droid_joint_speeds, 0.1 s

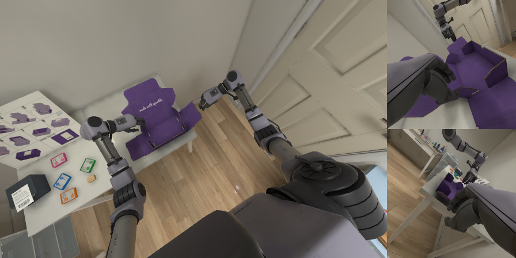R joints 17 27 87 81 -95 -83, 485 -280 883, 11 29 -95, 0 96 29, 17, tips 16 32 123, 22 63 124, 5 65 124, -11 40 66, -27 38 59. L joints 33 -1 75 50 -99 -76, 562 110 898, 2 -23 -97, -4 97 -23, 27, tips 15 -26 124, 22 -67 125, 5 -69 125, -11 -40 65, -27 -38 59. Torso joints 578. Base. Camera 205 -27 1583, 27 -16 -95, -52 -86 0

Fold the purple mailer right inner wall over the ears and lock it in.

[-0.02, -0.01, 0.06, -0.01, 0.00, 0.05, 0.89, 0.012, 0.135, -0.033, -0.002, -0.068, -0.020, 0.000, -0.060, -0.031, 0.000, 0.010, -0.015, -0.001, 0.003, -0.025, 0.00, -0.01, -0.22, -0.03, 0.14, -0.17, 0.69, -0.002, 0.033, 0.008, -0.002, -0.032, 0.007, 0.000, -0.024, 0.007, 0.000, 0.000, 0.000, 0.000, 0.000, 0.000, 0.000, 0.000, 0.000, 0.00]
